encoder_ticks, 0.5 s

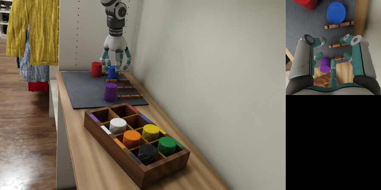R joints -30 49 88 0 35 85, 606 318 119, 12 7 -99, 57 -82 1, 67, tips 0 -41 147, 39 -13 147, 24 34 147, -24 34 147, -39 -13 147. Torso joints 824. Base. Camera 358 -755 503, 32 85 -42, 95 -28 16
1705,2608,3052,2050,2442,3015,67,0,-41,147,39,-13,147,24,34,147,-24,34,147,-39,-13,147,824,0,0,2048

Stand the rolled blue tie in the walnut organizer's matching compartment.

1637,2774,2743,2050,2669,3077,67,0,-41,147,39,-13,147,24,34,147,-25,33,147,-39,-13,147,824,0,0,2048
